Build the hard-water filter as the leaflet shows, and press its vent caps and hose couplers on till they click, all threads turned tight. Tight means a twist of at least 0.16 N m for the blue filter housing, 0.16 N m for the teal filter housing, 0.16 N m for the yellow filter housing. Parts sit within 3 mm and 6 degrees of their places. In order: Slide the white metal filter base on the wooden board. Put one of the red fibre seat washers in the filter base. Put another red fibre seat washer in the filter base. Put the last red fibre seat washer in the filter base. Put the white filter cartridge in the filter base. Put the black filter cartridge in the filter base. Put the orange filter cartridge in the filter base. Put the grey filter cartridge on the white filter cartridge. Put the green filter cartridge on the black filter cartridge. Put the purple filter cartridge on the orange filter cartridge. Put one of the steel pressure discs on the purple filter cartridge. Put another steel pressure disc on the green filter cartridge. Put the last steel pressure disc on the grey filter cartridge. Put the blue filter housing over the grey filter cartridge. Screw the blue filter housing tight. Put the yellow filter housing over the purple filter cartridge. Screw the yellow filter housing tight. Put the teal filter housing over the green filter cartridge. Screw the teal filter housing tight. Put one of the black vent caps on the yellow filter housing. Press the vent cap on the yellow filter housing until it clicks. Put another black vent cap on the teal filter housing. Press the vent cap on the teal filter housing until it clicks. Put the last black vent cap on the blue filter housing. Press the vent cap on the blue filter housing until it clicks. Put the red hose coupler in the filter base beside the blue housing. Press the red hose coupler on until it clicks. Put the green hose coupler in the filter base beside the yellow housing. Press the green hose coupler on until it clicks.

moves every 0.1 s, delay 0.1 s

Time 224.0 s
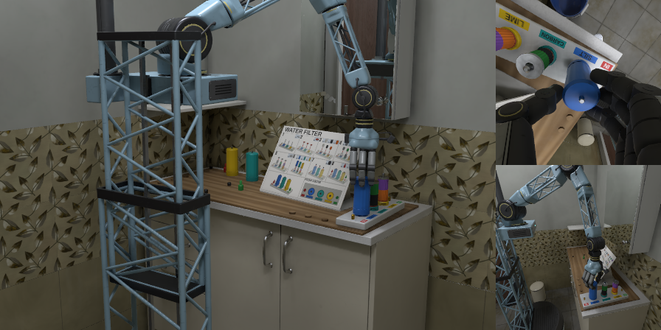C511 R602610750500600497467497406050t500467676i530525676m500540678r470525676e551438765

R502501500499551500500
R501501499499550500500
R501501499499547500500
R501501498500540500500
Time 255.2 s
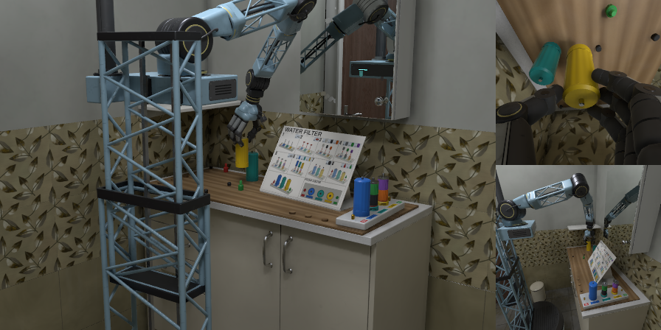C511 R499598889478594527421499439050t500467675i530527677m500540679r470526677e545458787

R529484455499503501500
R531485455499503501500
R534486456499503500500
R535487458499503500500
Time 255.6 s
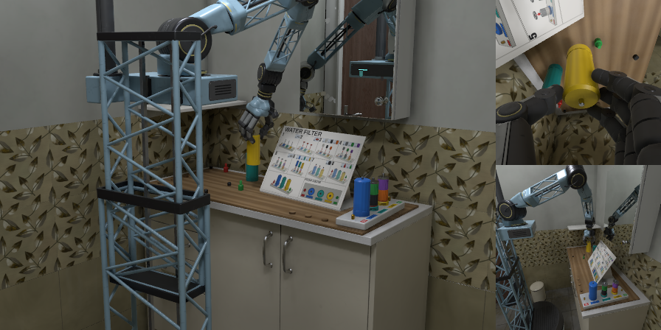C511 R512592869479594528418498443050t500467675i530527677m500540679r470526677e552447771

R537489461499503500500
R540491462499503500500e519496453
R541492462499503500500
R541492463499503500500
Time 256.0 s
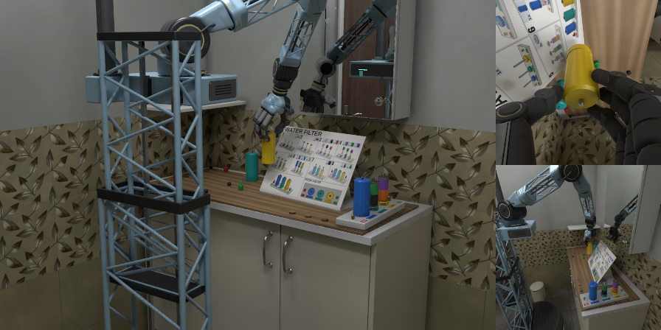C511 R528587852481594528415498447050t500467675i530527677m500540679r470526677e559441752

R540491463500504500500
R541491463500504500500
R542492463500503500500
R541493463500503500500
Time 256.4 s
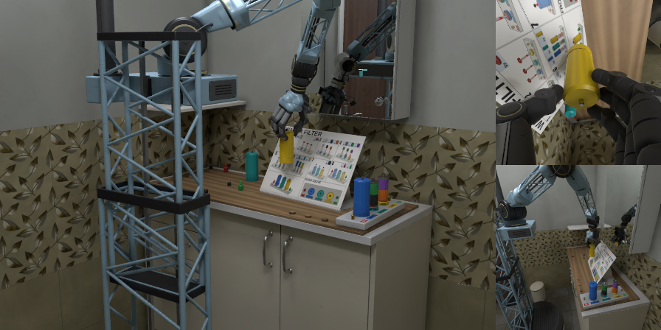C511 R545583836483594529412499452050t500467675i530527677m500540679r470526677e564439732

R541493464500504500500t500516497
R541492464499504500500
R541492463499503500500
R541492463500503500500
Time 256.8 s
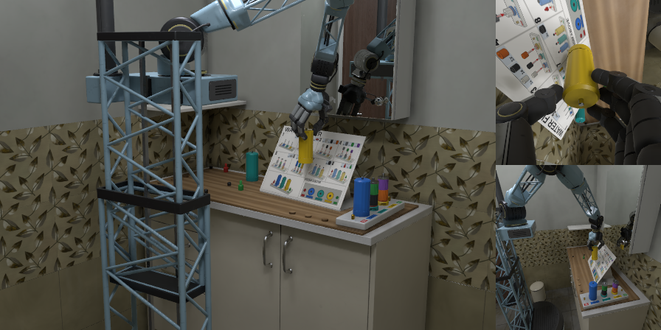C511 R563580820484594529410498456050t500466676i530527677m500539679r470526677e566440713

R541492463500503500500e501507457
R541492463500504500500e499507459
R542492464500504500500e498506463
R542493464500503500500e497507467
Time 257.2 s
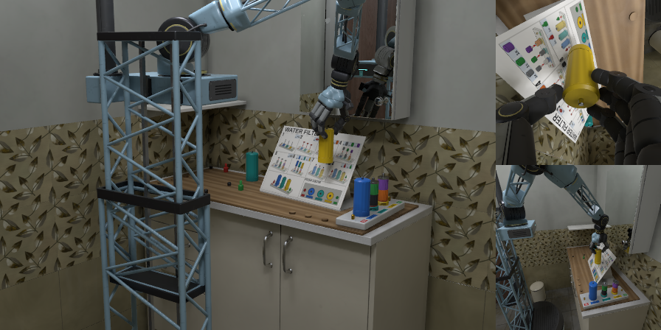C511 R581577805485594530408498461050t500466676i530527677m500539679r470526677e567442694

R543493466500503499500t500515496i500496499r500497499e498509471
R545496469500504499500
R548499474500504499500
R551504480500504500500
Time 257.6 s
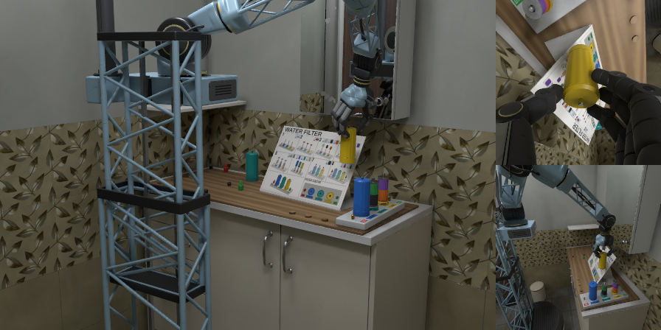C511 R599574790487594531406499465050t500466676i530527677m500539679r470526677e566446681

R552506486501504499500
R548508490501504499500
R538510492501503499500
R526511495500502499500
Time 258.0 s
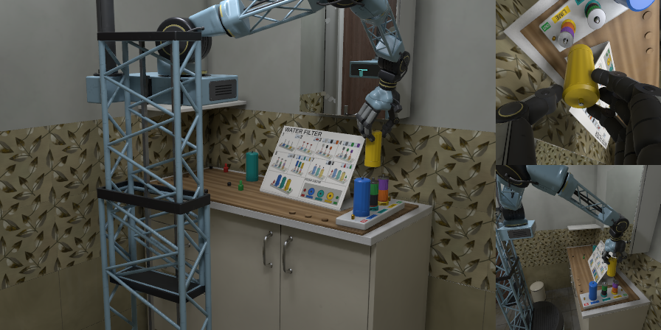C511 R620576783489594532405499470050t500466676i530527677m500539679r470526677e569455678

R513508498
R504502500500501499500
hold
hold
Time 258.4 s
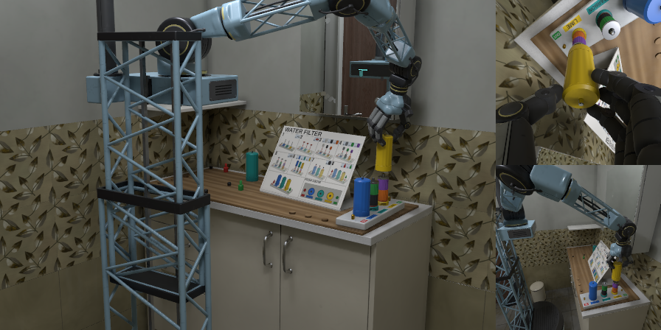C511 R628580782490594533404499472050t500466676i530527677m500539679r470526677e571460679

R500503502498500499500
R501507505497500499500
R500510505
R499511502
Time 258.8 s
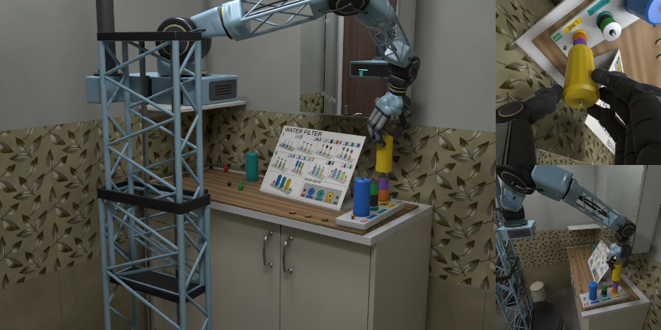C511 R628581782491595531404500472050t500466676i530527677m500539679r470526677e571460681

R500512499
R500511500e503510500
R500512501
R500513500
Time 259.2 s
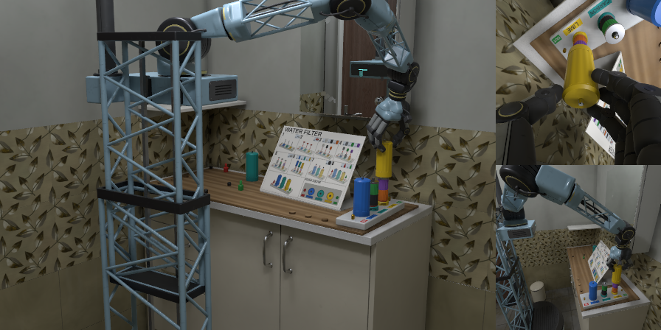C511 R628586783491595531404500472050t500466676i530527677m500539679r470526677e572463683

R499518499
R499522500
R499525501
R500526500
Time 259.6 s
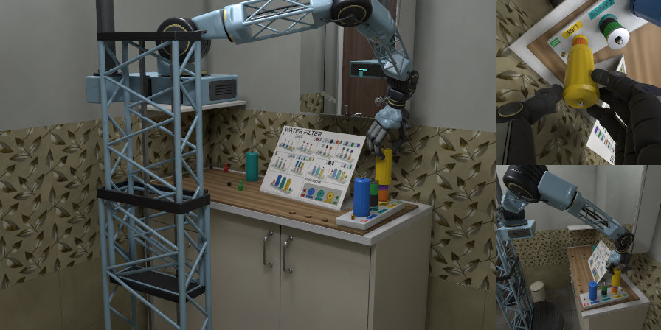C511 R628593783491595531404500472050t500466676i530527677m500539679r470526677e573468683

R500525500
R500524500
R499521500
R500516499
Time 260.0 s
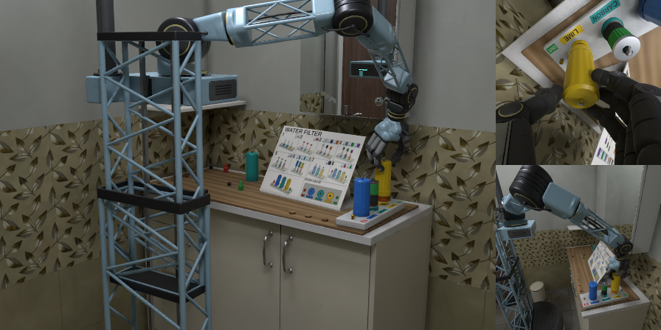C511 R628604783491595531404500472050t500466676i530527677m500539679r470526677e575475685

R500511500
R500507500
R500504500
R499501500
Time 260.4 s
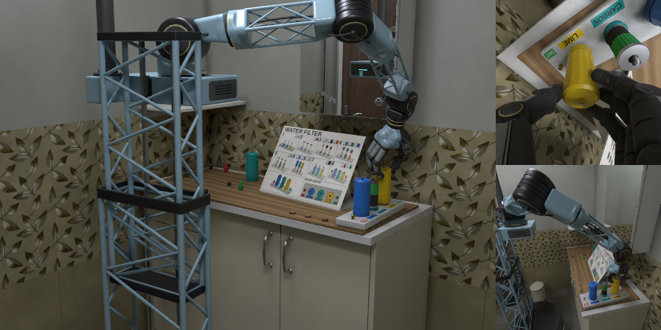C511 R628610783491595531404500472050t500466676i530527677m500539679r470526677e576479686

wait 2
Rt500508498i500498499m500490498r500499499
R499500500t500499500i500499500m500499500r500499500
Ri500501500m500501500r500501500
R499500500499500500500
R499499501496500499500t500500499i500502500m500501500r500502500
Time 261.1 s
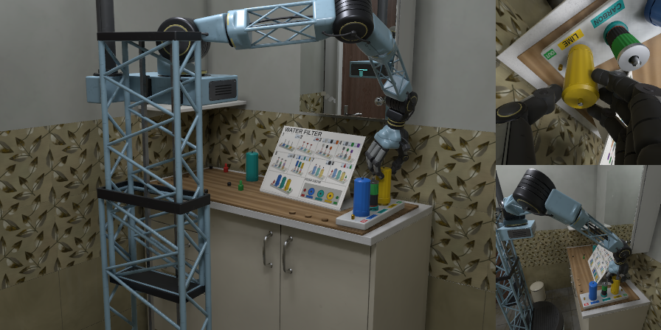C511 R628610783491595530404500472053t500464676i530527677m500541679r470526676e576478686

R499499502492500498500t500499500i500502500m500501500r500502500
R498499502489500497500t500495500i500506500m500505500r500506500
R498498502489500497500t500491500i500512501m500507500r500512501e500481530
R499498501489500496500t500490500i500512501m500507500r500513502
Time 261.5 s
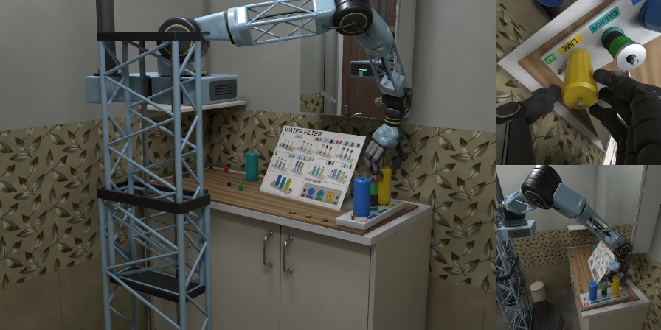C511 R628610783494598519404500473059t500461676i530531677m500543679r470530677e576473694

R499499500489500496500t500494500i500509501m500503500
R499498502489500497500t500498499m500500499
R499499503490498497500t500501500m500498500r500502500
R499499501493491498500m500497500
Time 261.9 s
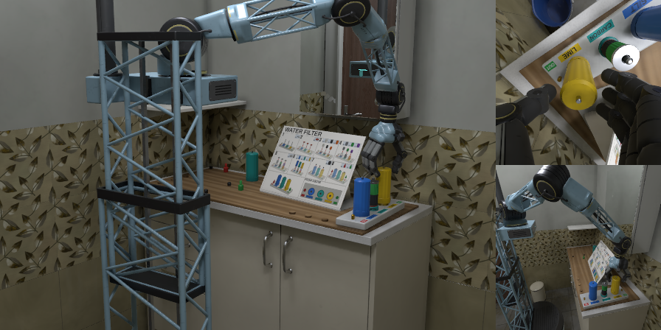C511 R627609783499600504404500472069t500454676i530542678m500547678r470541678e576466707

R498500499497482499500m500497500
R498500498499473500500m500497500e502508491
R498500499500467500500
R499500500501469500500m500498500
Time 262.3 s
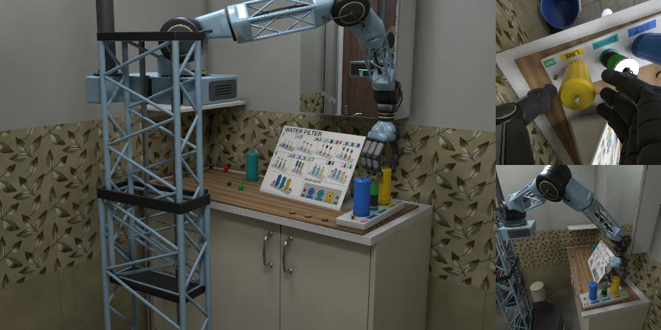C511 R627609783500600500417500445065t500455676i530542678m500544678r470542678e576466710

R500500501500476500500
R500500500500487500500
hold
hold
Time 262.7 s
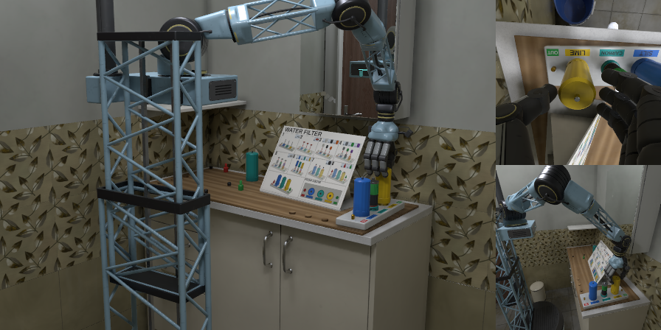C511 R627609783500600500436500423064t500455676i530542678m500543678r470542678e576469707

hold
R501500501t500504500i500496500m500496500r500496500
Rt500507500i500493500m500493500r500493500
R501500502t500510500i500490500m500490500r500490500
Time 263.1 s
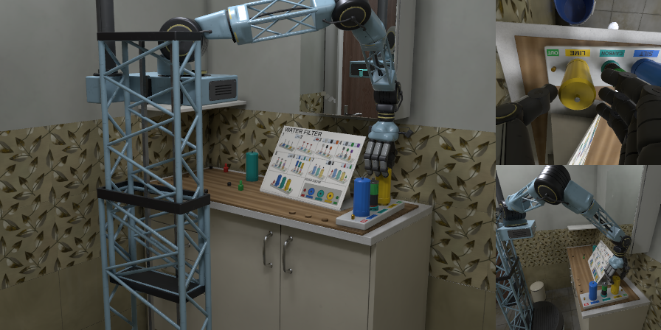C511 R627609783500600500436500423061t500457676i530540678m500541678r470540678e576469707

Rt500505500i500495500m500494500r500495500
R501500501t500500499i500495500m500499500r500494500
R501500501t500504499i500499499m500496499r500499499
R501500502t500512497i500496498m500492498r500496498
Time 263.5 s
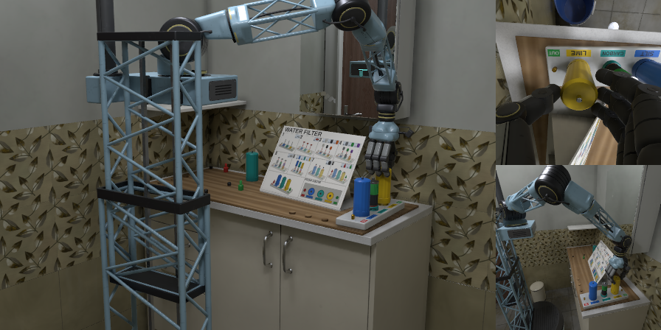C511 R627609783500600500436500423053t500461676i530533678m500538679r470532678e577469707

R501500502500502500500t500518495i500493498m500488497r500493498
R501500501500512500500t500518495m500487497
R501500499500525500500i500494499m500483497r500494499
R500500498500536500500t500516496i500495499m500481496r500495499e496483518
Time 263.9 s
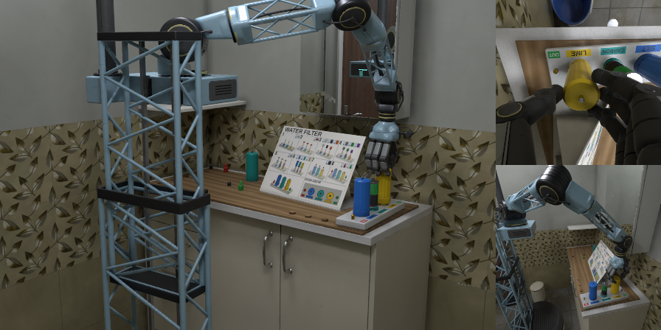C511 R628610784499600500427500431049t500467675i530527676m500540678r470527676e577469709

R500500498500542499500e494477527
R500499498499545499500i500497500
R500499498500547500500
R500500498500547500500
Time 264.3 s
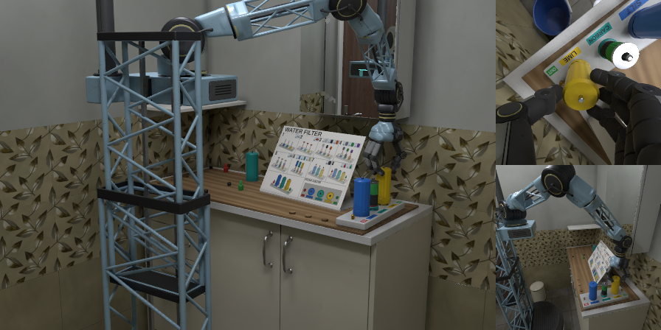C511 R628609783500600500401500486049t500466675i530525676m500539678r470525676e574462717

R500500497500547500500
R499500498499547500500
R499500498499548500500
R499500497499549500500
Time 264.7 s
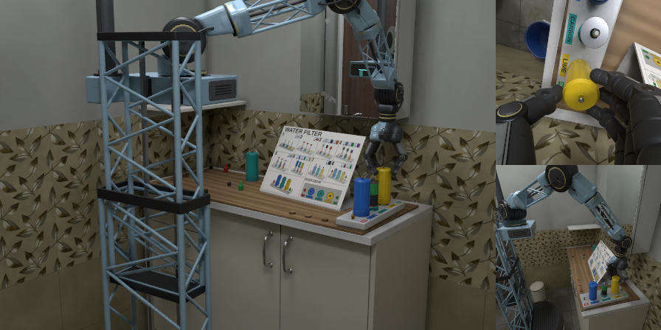C511 R628609783500600500415500553049t500467675i530525677m500539678r470525676e572457725

R498500498499551500500
R498500498499551500500
R498500498499551500500
R497500498499552500500
